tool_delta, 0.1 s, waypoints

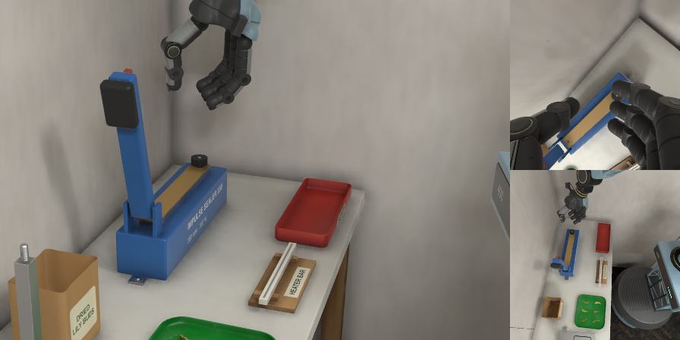R -89 378 1315, -40 92 6, 85 34 39, 40, tips 0 -33 176, 30 31 178, 0 31 178, -30 31 178. Base. Camera 1428, 1 37 93, 100 -3 0

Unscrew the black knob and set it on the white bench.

R497505516482492539499t500500499i500500500m500500500r500500500 B500500500
